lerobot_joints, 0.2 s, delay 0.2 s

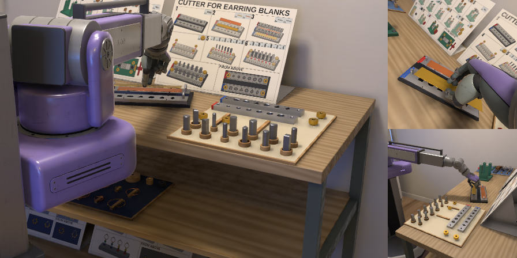R joints -31 82 157 19 -47 -11, 645 439 71, -13 16 -98, 79 61 0, 14, tips 16 35 120, 23 62 121, 6 65 122, -8 28 64, -17 31 57. Torso joints 702. Base. Camera -544 -895 626, 67 64 -37, 69 -72 1
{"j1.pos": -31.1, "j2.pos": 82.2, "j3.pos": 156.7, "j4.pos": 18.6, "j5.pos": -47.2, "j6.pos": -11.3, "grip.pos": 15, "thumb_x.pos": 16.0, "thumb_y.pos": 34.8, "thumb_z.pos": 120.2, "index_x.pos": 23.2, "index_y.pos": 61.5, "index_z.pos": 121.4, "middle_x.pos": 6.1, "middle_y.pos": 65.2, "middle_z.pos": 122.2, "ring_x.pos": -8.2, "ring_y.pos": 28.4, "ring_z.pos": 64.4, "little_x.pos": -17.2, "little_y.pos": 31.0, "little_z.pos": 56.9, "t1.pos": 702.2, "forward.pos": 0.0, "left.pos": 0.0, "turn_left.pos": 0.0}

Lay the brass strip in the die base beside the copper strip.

{"j1.pos": -31.5, "j2.pos": 81.4, "j3.pos": 159.9, "j4.pos": 18.8, "j5.pos": -46.4, "j6.pos": -11.3, "grip.pos": 0, "thumb_x.pos": 16.3, "thumb_y.pos": 40.0, "thumb_z.pos": 118.4, "index_x.pos": 22.6, "index_y.pos": 62.2, "index_z.pos": 121.7, "middle_x.pos": 5.9, "middle_y.pos": 60.0, "middle_z.pos": 120.4, "ring_x.pos": -8.6, "ring_y.pos": 28.6, "ring_z.pos": 63.3, "little_x.pos": -15.9, "little_y.pos": 31.1, "little_z.pos": 57.5, "t1.pos": 702.2, "forward.pos": 0.0, "left.pos": 0.0, "turn_left.pos": 0.0}
